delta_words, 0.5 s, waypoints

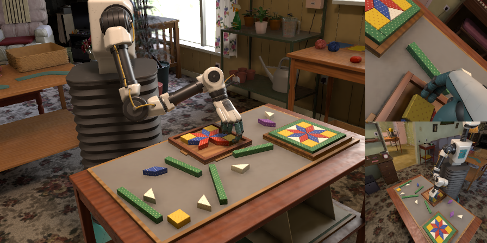R 144 604 1218, -9 99 12, 57 15 -81, 49, tips 15 15 124, 24 79 126, 6 79 125, -10 41 64, -21 38 57. Base. Camera 656, -2 41 91, 100 5 0

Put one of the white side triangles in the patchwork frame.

R up 6 tipnear 1 tipright 1 close 1t500500500i500500500m500499500r500500501l500500502 B500500501
